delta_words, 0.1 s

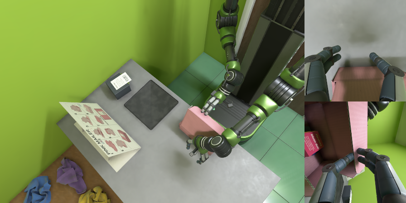R 144 1135 466, -70 1 -71, 0 -100 0, 5, tips 0 -9 145, 12 12 147, -12 13 147. L 78 1221 273, -25 95 -17, -63 -3 77, 70, tips 0 44 146, 12 -42 146, -12 -43 146. Base. Camera 1304, -10 90 43, 99 12 0

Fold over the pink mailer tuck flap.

R right 9 down 22 away 11 tipaway 0 close 5t500507497i500488495m500486495 L left 18 down 12 away 33 tipaway 0 open 1t500500500i500500500m500500500 B500500500
